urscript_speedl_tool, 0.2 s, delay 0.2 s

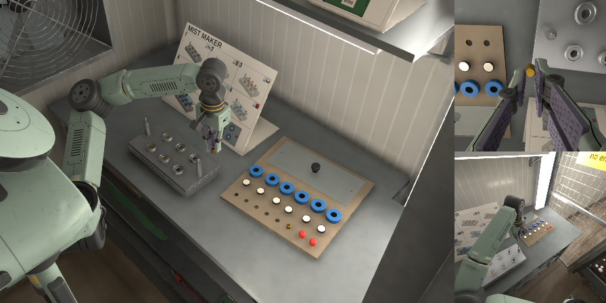R -38 920 936, 1 100 0, -78 1 62, 11. Camera 1074, 0 71 70, 100 0 0

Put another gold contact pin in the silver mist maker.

speedl(in_tool([-0.006, 0.120, 0.141, 0.00, 0.00, 0.00]), a=5)
rq_move(238)
